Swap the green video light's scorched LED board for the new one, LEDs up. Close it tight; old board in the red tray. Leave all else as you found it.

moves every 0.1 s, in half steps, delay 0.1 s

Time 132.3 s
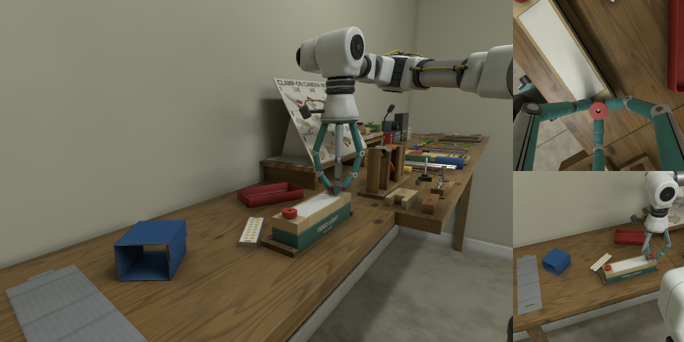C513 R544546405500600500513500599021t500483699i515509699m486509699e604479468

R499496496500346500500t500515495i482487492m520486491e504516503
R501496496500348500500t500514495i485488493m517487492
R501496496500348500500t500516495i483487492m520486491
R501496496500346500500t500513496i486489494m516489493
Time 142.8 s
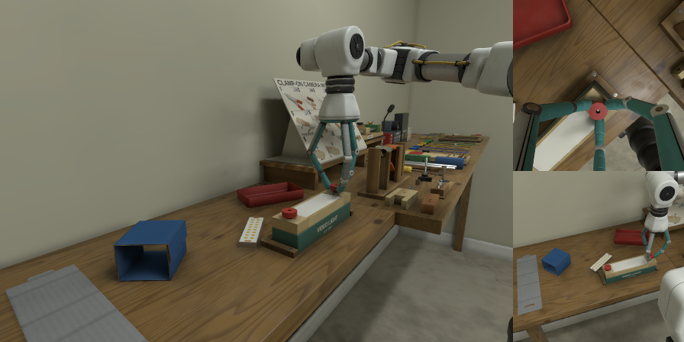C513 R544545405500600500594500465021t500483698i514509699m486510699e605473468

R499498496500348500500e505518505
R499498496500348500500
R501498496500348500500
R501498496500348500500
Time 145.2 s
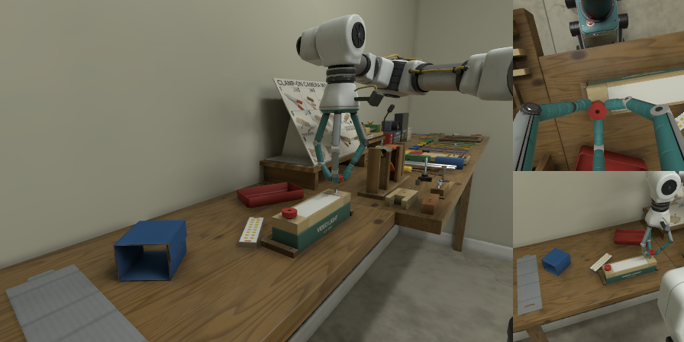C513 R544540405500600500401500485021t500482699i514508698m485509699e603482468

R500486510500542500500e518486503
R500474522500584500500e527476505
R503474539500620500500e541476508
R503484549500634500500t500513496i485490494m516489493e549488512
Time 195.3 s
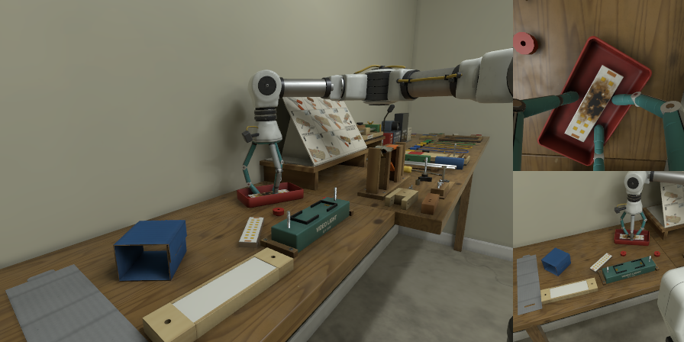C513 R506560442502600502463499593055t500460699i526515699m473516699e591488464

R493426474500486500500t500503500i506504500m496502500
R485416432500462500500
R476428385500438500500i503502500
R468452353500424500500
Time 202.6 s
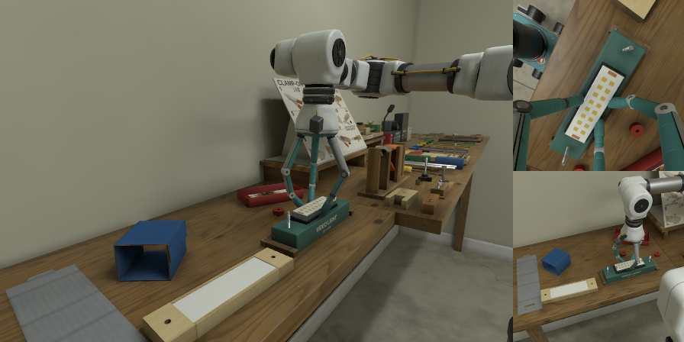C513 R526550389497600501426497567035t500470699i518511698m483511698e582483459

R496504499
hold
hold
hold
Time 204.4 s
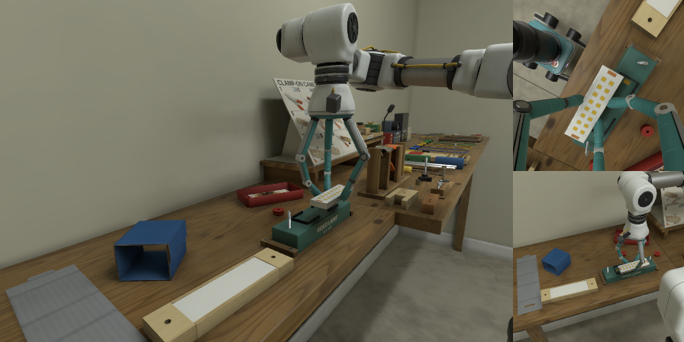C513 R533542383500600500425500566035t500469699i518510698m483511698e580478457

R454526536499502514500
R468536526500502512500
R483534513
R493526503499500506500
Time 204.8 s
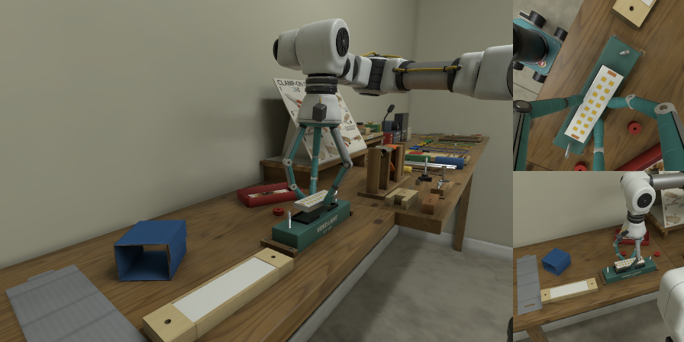C513 R526546389493600500426495567035t500469699i518510698m483511698e583481460

R498514500
hold
R504500501502500500500
R504500501
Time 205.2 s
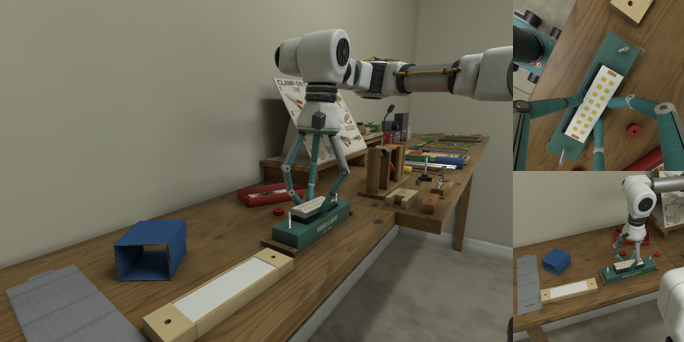C513 R526549389491600499426494567035t500469699i518510698m483511698e585483461

R502500498505500495500
R501502496507500493500
R499502494507500493500
hold
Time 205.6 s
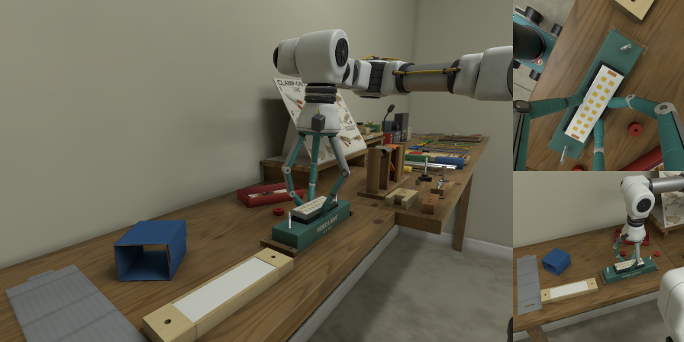C513 R526550390494600502426494567035t500469699i518510698m483511698e583483460

R503498494502500498500
R505498493500500498500
R503500494493500493500
R498502498488500488500
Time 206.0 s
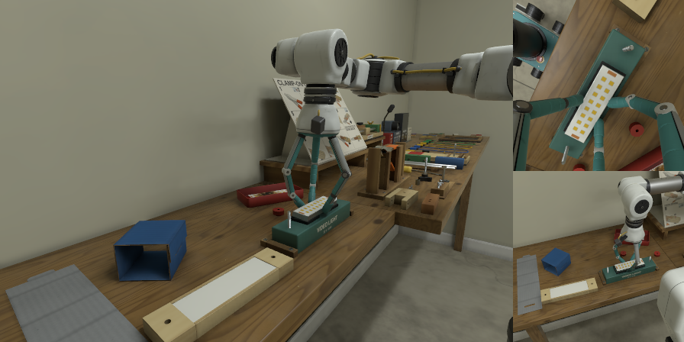C513 R527550389495600503426494567035t500470699i518510698m483511698e582482459

R496504499488500488500
R496504499
hold
hold
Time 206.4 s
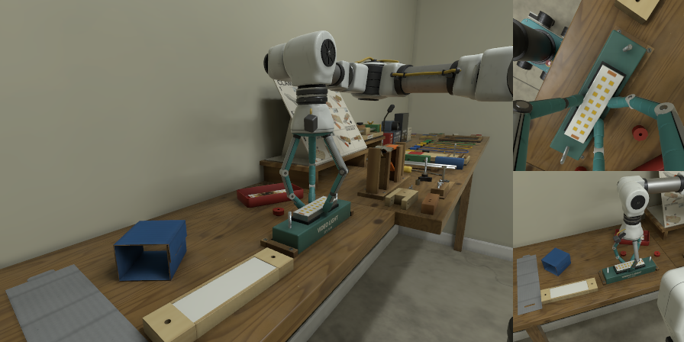C513 R527550389501600498426503567035t500469699i518510698m483510697e582484459

hold
R499484496
R496466499500500500500
R484452511502500500500
R469452522504500503500
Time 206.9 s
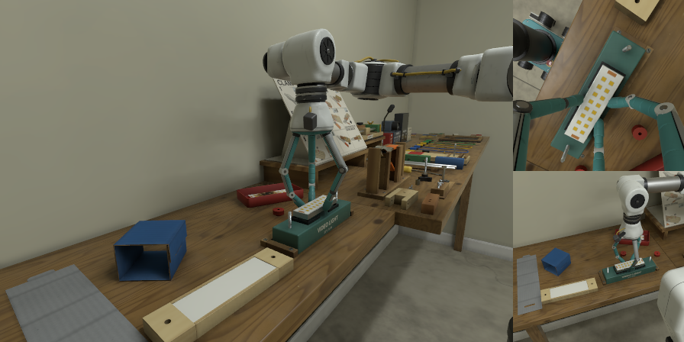C513 R526548389502600497426503567035t500469699i518510698m483511698e581484459

R461466531504498503500
R459480533504498503500
R471490523
hold
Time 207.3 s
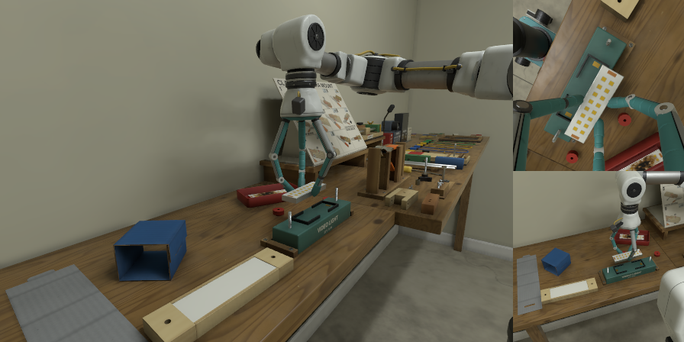C513 R521542394501600499425501567035t500469699i518510698m483511698e581480458

hold
hold
hold
R523504476501502506500
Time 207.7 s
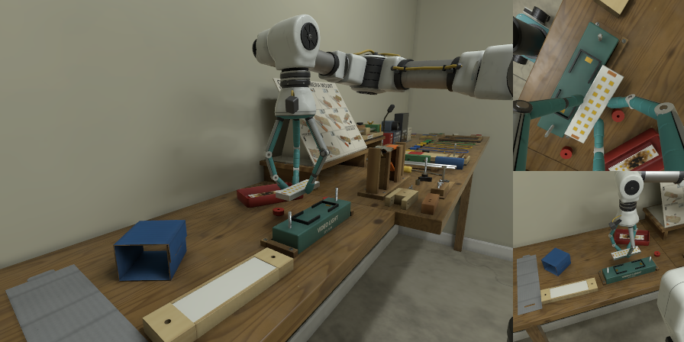C513 R519542396500600500425500566035t500469699i518510698m483511698e581480458

R543512459500502512500e524502515
R548524454499502514500
R537534466498502512500
R520534480498500508500
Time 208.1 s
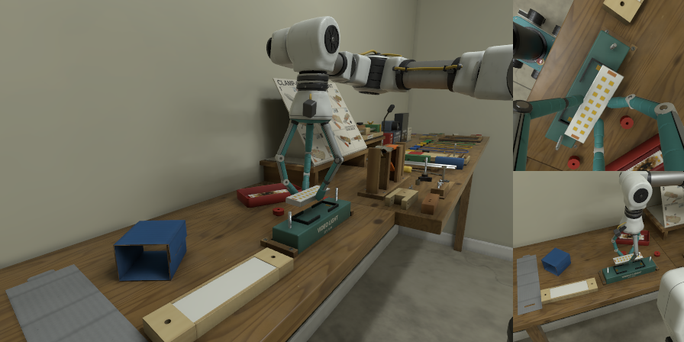C513 R524545391494600500426496567035t500469699i518510698m483511698e583480459

R508528491
hold
R502506498
R504500501
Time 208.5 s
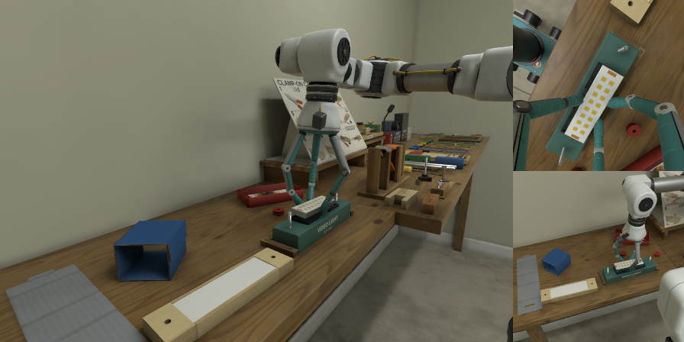C513 R526549389491600499426494567035t500469699i518510698m483511698e585483461

hold
R502500498503500494500
R499502496507500493500
R499504494507500493500
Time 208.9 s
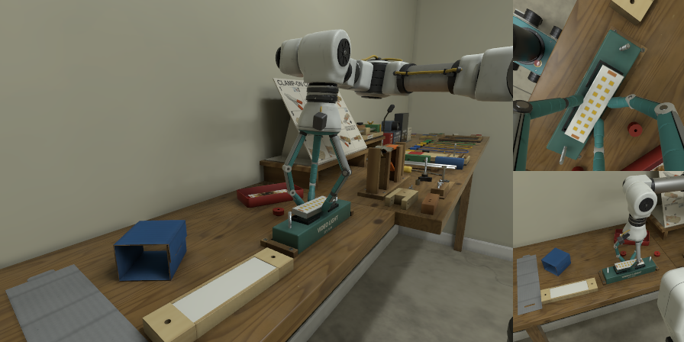C513 R526549390492600500426495567035t500469699i518510698m483511698e585483461

hold
R503500494
R503498493500500498500
R503500494495500493500
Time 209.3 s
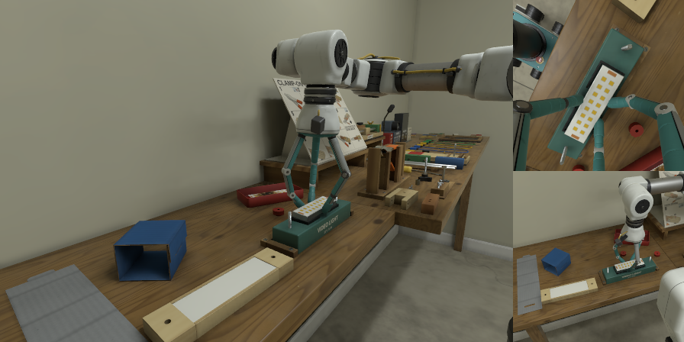C513 R526550389495600502426494567035t500469699i518510698m483511698e582482459

R498502498489500486500
hold
R496504499
hold
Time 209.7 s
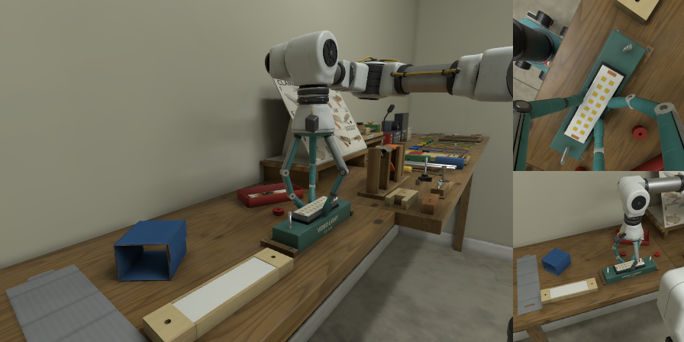C513 R527550389501600498426502567035t500469699i518510698m483510697e582484459

hold
hold
R498500498498500500500t500522494i498489498m502488498
R498498498496500499500t500520495i499490499m501489499
Rt500519495i500491499m500489499
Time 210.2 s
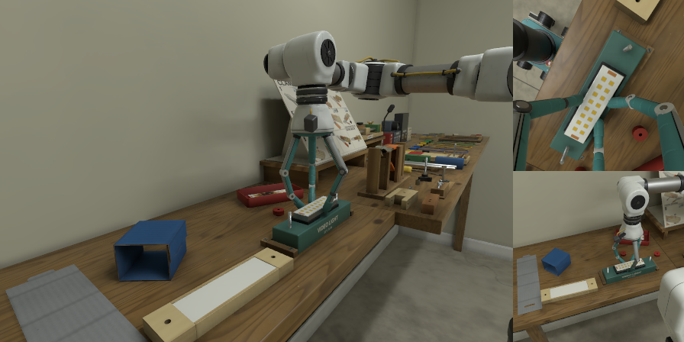C513 R527550389501600497426503567035t500469699i518510698m483511697e582484459

Rm500490499
Rt500518496
Ri500491499m500491499
Ri500492499
Rt500517496
hold
Ri501492499
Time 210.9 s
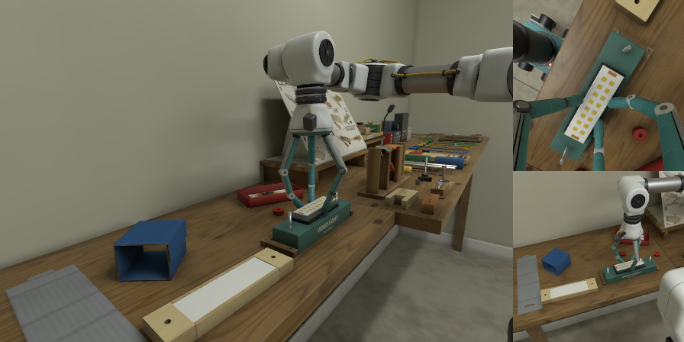C513 R526550389501600496426504567036t500469699i518511698m483511698e582485459

R501500496502500502500
R503498496505500507500
R503500494506500509500
R503500493510500512500
R503500493508498512500
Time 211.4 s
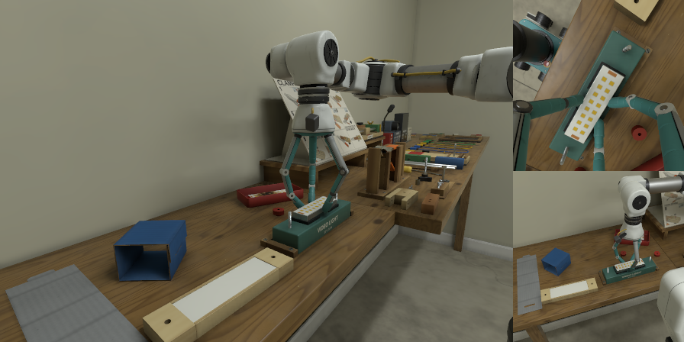C513 R527550389499600498426500567036t500469699i519511698m483511698e583484459

hold
R501500496
R501500496502500500500
hold
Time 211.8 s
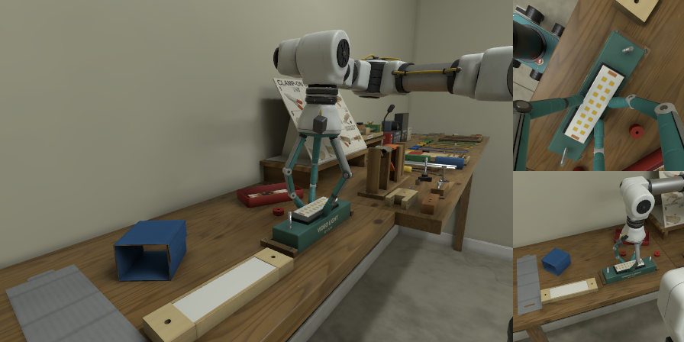C513 R527550389493600501425494566036t500469699i519511698m482511698e583483459

hold
R500500498
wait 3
R500498498t500513497i500494499m500494499
Rt500504499i500498500m500498500
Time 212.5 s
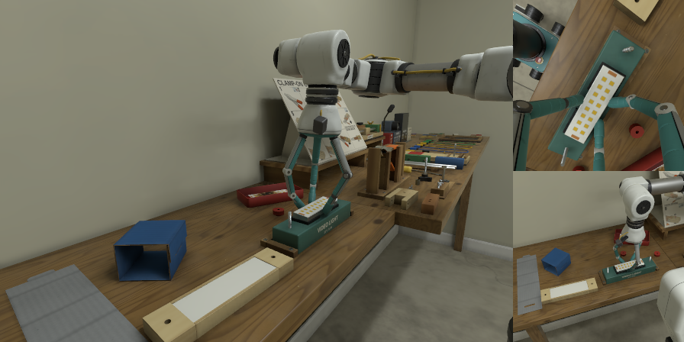C513 R527550389494600502426494566036t500469699i519511698m483511698e582482459

R501496496t500499500i501500500m499500500
Rt500499500i502500500m498500500
Rt500499500i503501500m498501500
Rt500498500i503501500m497501500
Rt500494500i507503500m492503500
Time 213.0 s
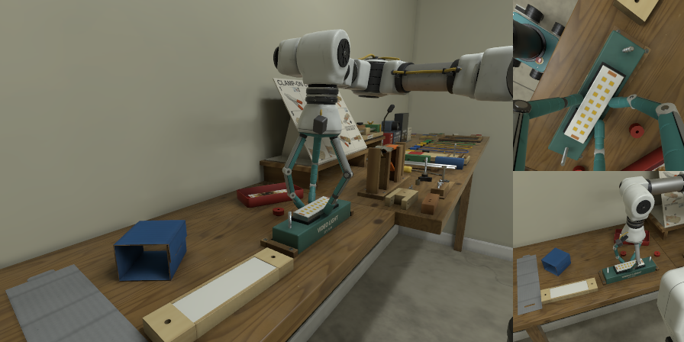C513 R527550389494600502426494566039t500467699i519512699m482512698e582482459

Rt500493500i511505500m488505501
Rt500496500i509505501
Rt500501500m494503501
Ri502501501
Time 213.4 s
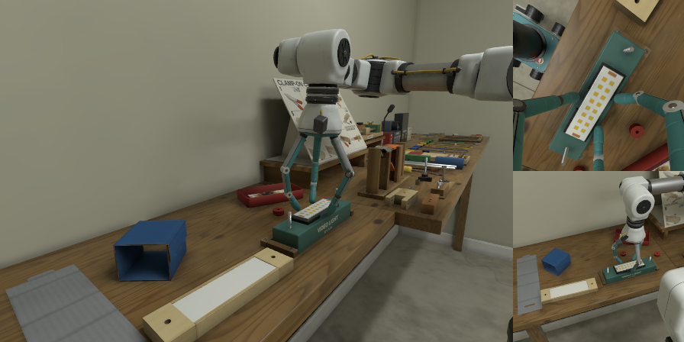C513 R527550389494600502425494566060t500461699i530517699m470517699e582482459

R500498498
R500496498
hold
hold
hold
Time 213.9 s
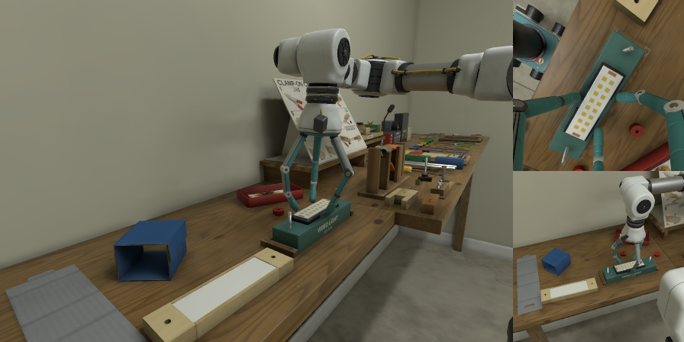C513 R527550389494600502425494566061t500463699i532518700m468518699e582482459

R498482498
R497466493500508500500t500497500i503502499m497502500
R485446475500546500500t500492500i507504499m492504500
R470438453498590498500t500487500i512507500m488507500e452448462
R455444430498622498500t500488500i511506500m488506500
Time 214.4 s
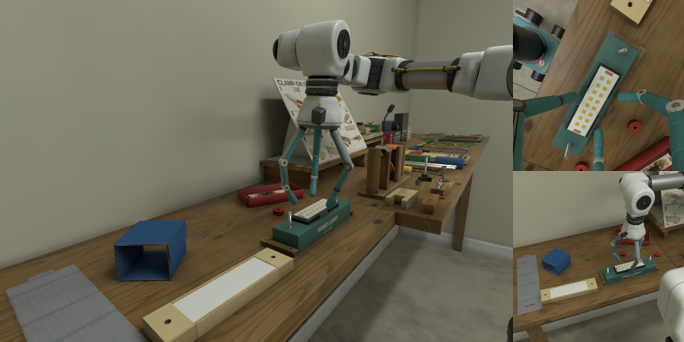C513 R526545388494600502430494572068t500459699i535520699m465520699e581480458

R443458416498636498500t500492500
R439476407498642498500i503502500
R435486404498644500500
R437496404498644502500
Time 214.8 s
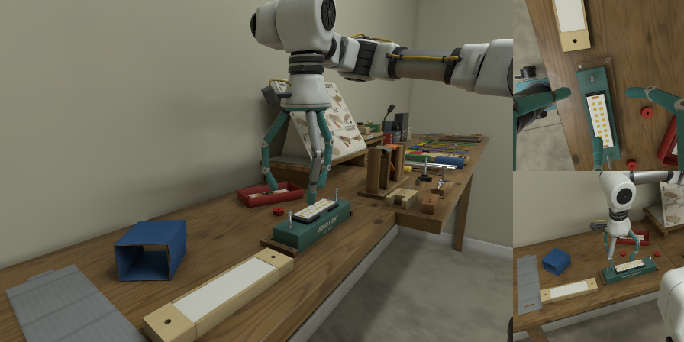C513 R518538376498600504497496600093t500447699i546526699m454526699e567471446

R437502404498642502500
R437508404498642502500
R437514404497642504500
R439522407497644504500
